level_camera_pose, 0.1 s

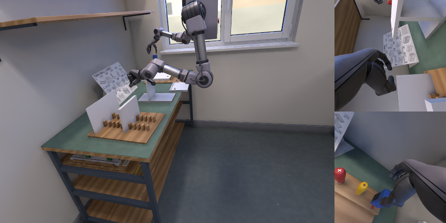R -195 348 2007, 0 100 0, -97 0 24, 65, tips 15 7 125, 24 87 125, 5 87 126, -14 87 122, -36 87 110. L -301 392 1168, -82 57 -1, 16 21 -96, 6, tips 16 -31 108, 22 -62 110, 5 -43 74, -11 -40 66, -27 -38 59. Base. Camera 1417, -5 47 88, 99 11 0
R451587752500600500403500524065t500500500i500500500m500500500r500500500l500500500 L425598542418557499516521404006t500500500i500500500m500500500r500500500l500500500 B500500500

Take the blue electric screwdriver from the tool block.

R451587751500600500403500524065 L425598541418557499516521404007t500501500 B507490491
